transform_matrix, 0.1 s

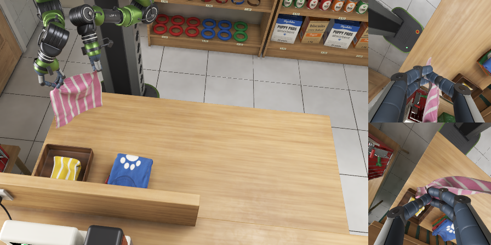R 506 -43 285, 0 0 -100, -70 72 0, 0, tips 0 -5 142, 12 7 144, -12 7 144. L 390 101 286, 0 0 -100, 83 56 0, 0, tips 0 2 141, 12 -3 144, -12 -5 144. Base. Camera 1303 588 1356, -55 -6 -83, -17 99 4
right matrix: -0.717 -0.697 -0.003 0.506 -0.697 0.717 -0.002 -0.043 0.004 0.001 -1.000 0.285; gripper: 0.000; thumb: 0.000 -0.005 0.142; index: 0.012 0.007 0.144; middle: -0.012 0.007 0.144
left matrix: -0.555 0.832 -0.001 0.390 0.832 0.555 -0.002 0.101 -0.001 -0.002 -1.000 0.286; gripper: 0.000; thumb: 0.000 0.002 0.141; index: 0.012 -0.003 0.144; middle: -0.012 -0.005 0.144
base: 0.000 0.000 0.000

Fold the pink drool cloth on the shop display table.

right matrix: -0.718 -0.696 -0.003 0.506 -0.696 0.718 -0.002 -0.043 0.004 0.001 -1.000 0.287; thumb: 0.000 0.006 0.136; index: 0.012 -0.004 0.139; middle: -0.012 -0.004 0.139
left matrix: -0.555 0.832 -0.002 0.389 0.832 0.555 -0.001 0.101 0.000 -0.003 -1.000 0.288; thumb: 0.000 -0.008 0.136; index: 0.012 0.006 0.139; middle: -0.012 0.006 0.139
